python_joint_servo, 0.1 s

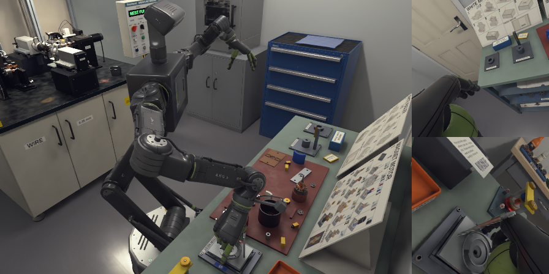R joints 101 74 -125 96 70 -96 137, 357 -527 33, -9 7 -99, -40 -92 -3, 51, tips 15 3 124, 15 93 125, 6 45 63, -10 43 56, -22 42 51. L joints 82 82 -39 136 91 -98 52, 334 302 306, 0 0 -100, -100 0 0, 96, tips 15 12 123, 21 -106 124, 4 -106 125, -13 -107 122, -28 -104 102. Torso joints 435. Base. Camera 376 -1083 775, -13 84 -53, 99 15 -1
right.servo_j([1.763, 1.287, -2.174, 1.682, 1.227, -1.668, 2.384])
right.gripper.move(0.051)
right.move_thumb(0.015, 0.003, 0.124)
right.move_index(0.015, 0.093, 0.125)
right.move_middle(0.006, 0.045, 0.063)
right.move_ring(-0.010, 0.043, 0.056)
right.move_little(-0.022, 0.042, 0.051)
left.servo_j([1.433, 1.436, -0.687, 2.380, 1.583, -1.714, 0.902])
left.gripper.move(0.096)
left.move_thumb(0.015, 0.012, 0.123)
left.move_index(0.021, -0.106, 0.124)
left.move_middle(0.004, -0.106, 0.125)
left.move_ring(-0.013, -0.107, 0.122)
left.move_little(-0.028, -0.104, 0.102)
torso.move(0.435)
base.move(0.000, 0.000, 0.000)

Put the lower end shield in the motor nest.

right.servo_j([1.772, 1.297, -2.168, 1.691, 1.226, -1.675, 2.379])
right.gripper.move(0.036)
right.move_thumb(0.015, 0.017, 0.124)
right.move_index(0.016, 0.077, 0.125)
right.move_middle(0.006, 0.045, 0.062)
right.move_little(-0.021, 0.041, 0.052)
left.servo_j([1.433, 1.438, -0.687, 2.380, 1.583, -1.713, 0.901])
